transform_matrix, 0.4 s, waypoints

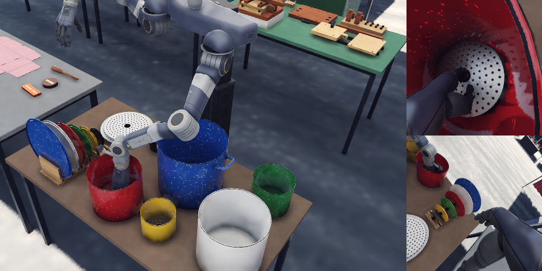R 403 -404 521, -12 -8 -99, 81 57 -14, 96, tips 15 -12 123, 21 106 124, 4 106 125, -13 107 122, -28 104 102. L 481 114 57, -48 -24 -85, -73 -44 53, 33, tips 23 -76 100, 25 -134 106, 7 -113 123, -10 -38 59, -21 -37 54. Base. Camera 1007 1223 1345, -50 -58 -64, -78 62 5
right matrix: -0.572 0.812 -0.117 0.403 0.820 0.566 -0.082 -0.404 -0.001 -0.143 -0.990 0.521; gripper: 0.096; thumb: 0.015 -0.012 0.123; index: 0.021 0.106 0.124; middle: 0.004 0.106 0.125; ring: -0.013 0.107 0.122; little: -0.028 0.104 0.102
left matrix: 0.494 -0.726 -0.479 0.481 -0.869 -0.436 -0.235 0.114 -0.038 0.532 -0.846 0.057; gripper: 0.033; thumb: 0.023 -0.076 0.100; index: 0.025 -0.134 0.106; middle: 0.007 -0.113 0.123; ring: -0.010 -0.038 0.059; little: -0.021 -0.037 0.054
base: 0.000 0.000 0.000

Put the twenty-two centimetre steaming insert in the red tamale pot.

right matrix: -0.572 0.812 -0.116 0.403 0.820 0.566 -0.082 -0.404 -0.001 -0.143 -0.990 0.521
left matrix: 0.494 -0.729 -0.474 0.482 -0.869 -0.437 -0.234 0.115 -0.036 0.527 -0.849 0.056; gripper: 0.032; index: 0.034 -0.139 0.101; middle: 0.003 -0.108 0.125; little: -0.020 -0.038 0.054
